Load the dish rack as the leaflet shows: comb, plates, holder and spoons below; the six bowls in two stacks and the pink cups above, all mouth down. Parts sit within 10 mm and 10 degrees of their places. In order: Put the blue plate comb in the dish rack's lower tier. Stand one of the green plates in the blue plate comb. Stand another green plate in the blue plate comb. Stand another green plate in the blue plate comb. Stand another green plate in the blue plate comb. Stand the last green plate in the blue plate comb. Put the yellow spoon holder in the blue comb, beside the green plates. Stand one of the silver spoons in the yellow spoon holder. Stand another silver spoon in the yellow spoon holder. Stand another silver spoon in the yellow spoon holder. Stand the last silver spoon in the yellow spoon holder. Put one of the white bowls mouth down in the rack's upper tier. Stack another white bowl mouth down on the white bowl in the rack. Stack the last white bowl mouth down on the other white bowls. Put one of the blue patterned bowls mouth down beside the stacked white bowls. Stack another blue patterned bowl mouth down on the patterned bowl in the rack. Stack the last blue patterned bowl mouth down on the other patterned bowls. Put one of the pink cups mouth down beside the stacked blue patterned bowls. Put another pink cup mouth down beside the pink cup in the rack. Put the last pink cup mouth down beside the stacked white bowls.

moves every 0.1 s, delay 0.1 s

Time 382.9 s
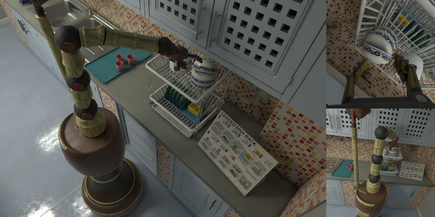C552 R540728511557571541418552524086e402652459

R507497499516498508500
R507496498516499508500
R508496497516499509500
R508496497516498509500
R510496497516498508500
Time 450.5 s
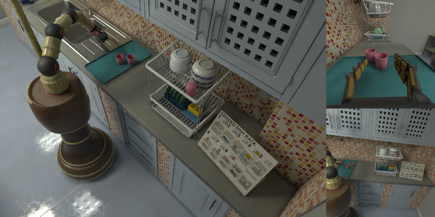C552 R391826668568521430428500431088e332739641

R499498498
R499499498500500500496
R502504496
R506509491
R511515486500499500500
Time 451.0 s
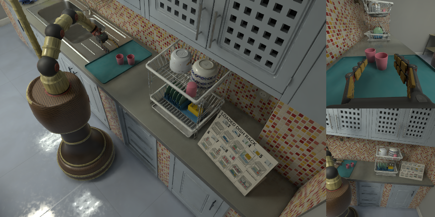C552 R392828667568521430428500430088e333739641

R513518483
R514519481
R513518482
R513515483
R514511483
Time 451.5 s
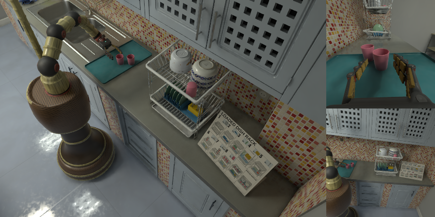C552 R399838659569520430429500430084e337743640

R514508483
R513506484
R511504487
R508502490
R504501493
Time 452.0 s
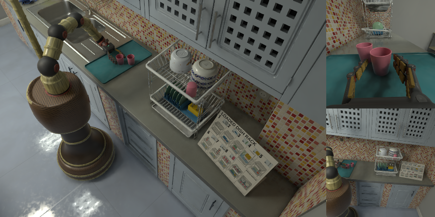C552 R406842651569521430429500430084e342744638

hold
hold
R499498499500500500466
hold
hold
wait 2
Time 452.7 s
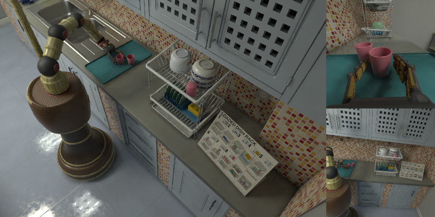C552 R407843650569521430429500430081e343744638

hold
hold
hold
hold
hold
